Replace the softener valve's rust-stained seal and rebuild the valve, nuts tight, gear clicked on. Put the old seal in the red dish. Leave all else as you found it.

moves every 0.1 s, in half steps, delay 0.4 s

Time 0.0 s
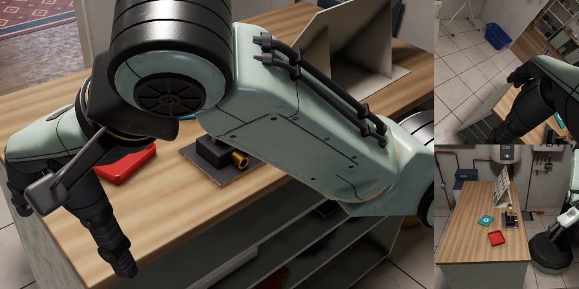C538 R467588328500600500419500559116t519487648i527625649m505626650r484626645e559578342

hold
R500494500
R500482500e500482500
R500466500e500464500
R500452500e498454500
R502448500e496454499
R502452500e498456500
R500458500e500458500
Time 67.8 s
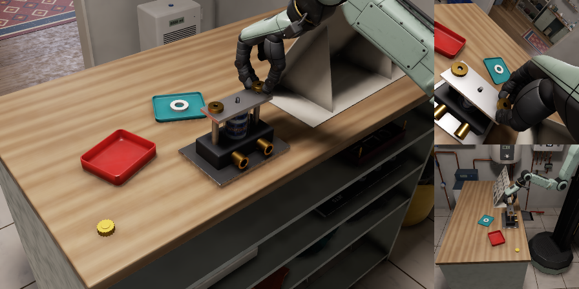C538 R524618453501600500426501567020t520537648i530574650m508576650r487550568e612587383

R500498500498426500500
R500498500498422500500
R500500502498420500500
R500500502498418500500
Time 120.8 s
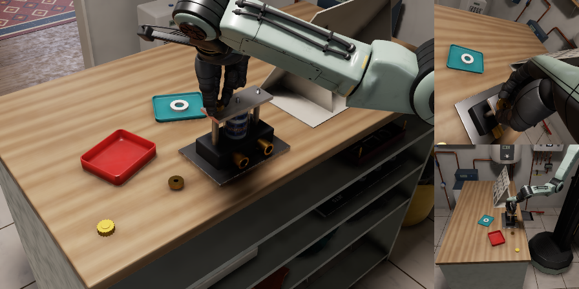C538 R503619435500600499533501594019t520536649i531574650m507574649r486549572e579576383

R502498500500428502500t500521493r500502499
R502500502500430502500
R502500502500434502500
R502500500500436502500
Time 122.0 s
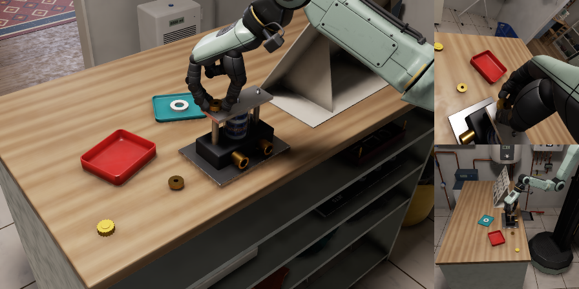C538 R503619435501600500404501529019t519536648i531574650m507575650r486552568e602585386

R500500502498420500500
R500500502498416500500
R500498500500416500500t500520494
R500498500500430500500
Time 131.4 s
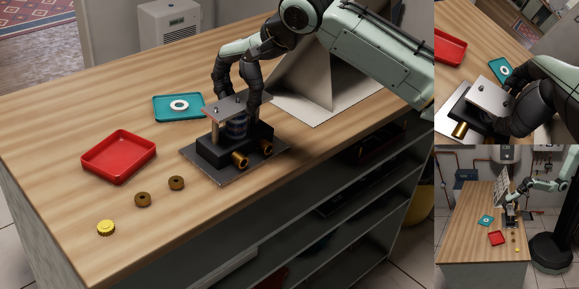C538 R514624444500600500438500578051t519522648i530592650m508592650r487548574e609587381

R498470500
R496452497
R492444490r500502499
R467458470
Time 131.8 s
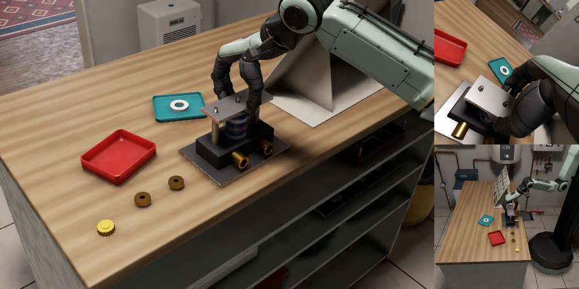C538 R514624444500600500438500578051t519521649i530591650m508591650r487549571e609587381

R440480449
R424494435
R423498431
R423498431
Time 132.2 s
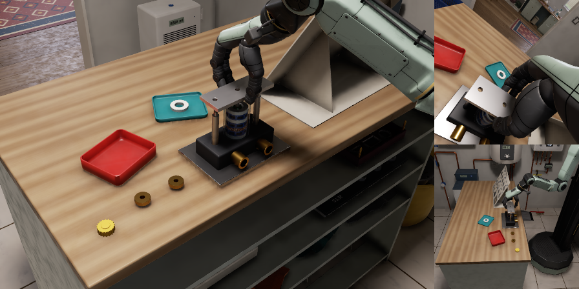C538 R513615443500600500438500579051t519521649i530591650m508591650r486551568e606586382

R425500434
R428514436498498502500
R433532441
R451558457
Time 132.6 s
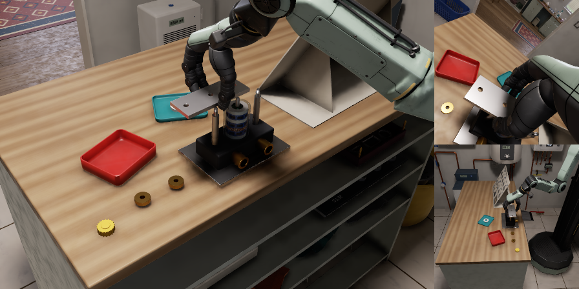C538 R498612430501600501438500579051t519521649i530591650m508591650r486552568e597584382

R470582472
R483596483
R490596490
R493592493
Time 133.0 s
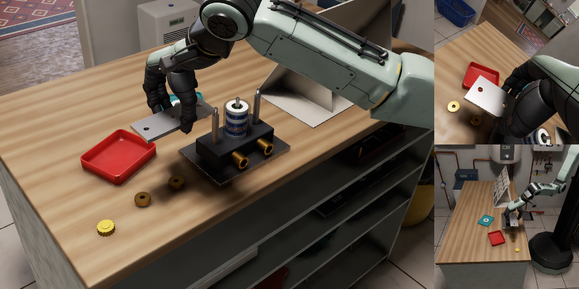C538 R482616416501600500438501578051t519521649i530591650m508591650r486552568e586580379

R495582495
R498560498
R502538500
R502516502
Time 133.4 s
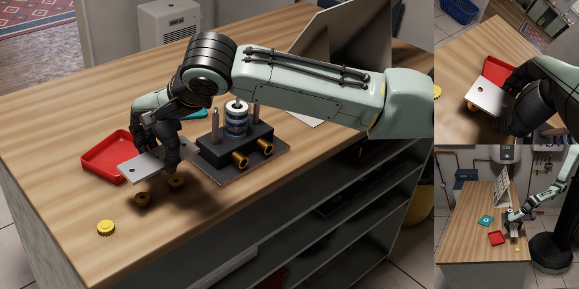C538 R477636411501600500438501578051t519521649i530591650m508591650r486552568e584579378

R504506503t501515498i500493499m500493499
R502500502t500505500i500498500m500498500
Rt500499500i500501500m500501500
hold
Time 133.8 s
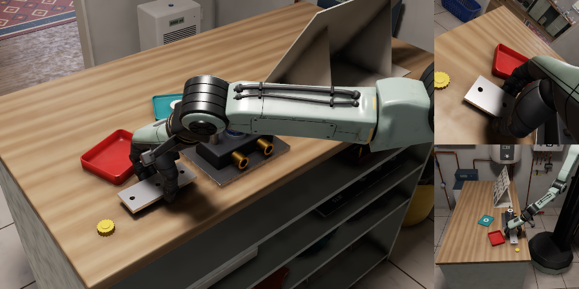C538 R476649410501600500437501578051t519521649i530591650m508591650r486552568e583579377

Ri500501500
Rt500499500i500501500m500501500
Rt500498500i500503500m500503500
Rt500495500i500504500m500505500r500499503
Rt500496500m500503500r500499506
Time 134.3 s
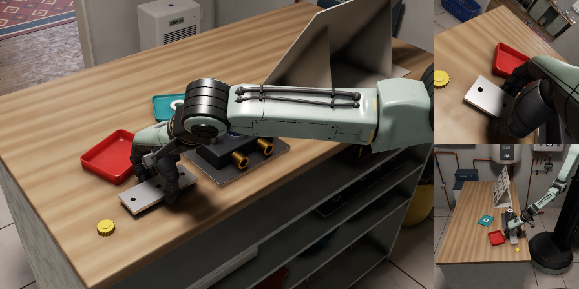C538 R476650411500600500438500578055t519519649i531593650m508593650r486552568e583579378

Rt500498500r500499506
Rr500499506
Rr500498505
Rt500501500r500498505
hold
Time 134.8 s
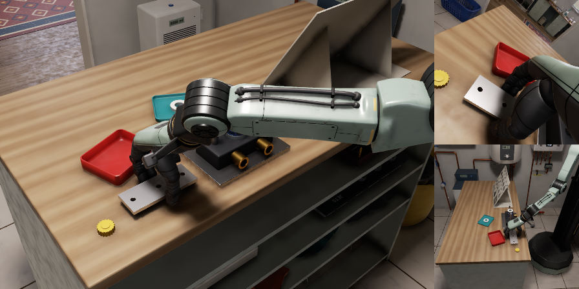C538 R476650411500600500438500578063t519515649i531596650m508597650r487551572e583579378

hold
R500484500
R504464503t500499500
R518446515
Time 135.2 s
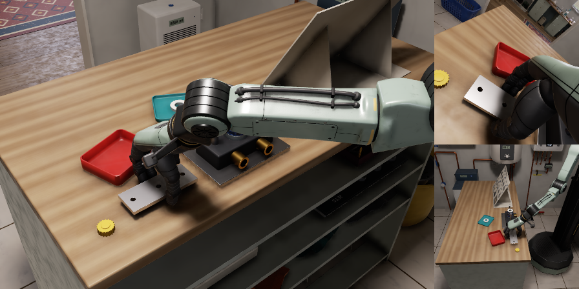C538 R476650411500600500438500578063t519515649i531597650m508597650r487548579e583579378

R537438531
R555436546
R567442559
R572444564
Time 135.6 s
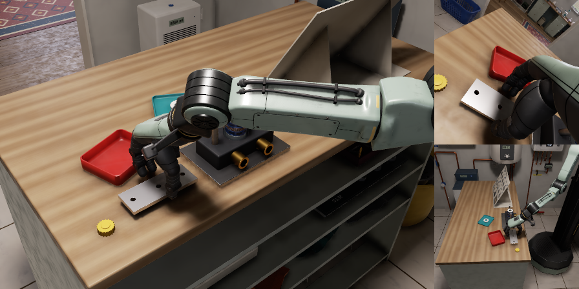C538 R477645411500600500437500578063t519515649i531597650m508597650r487548580e584579377

R572444564
R572444562
R572446562
R569448559
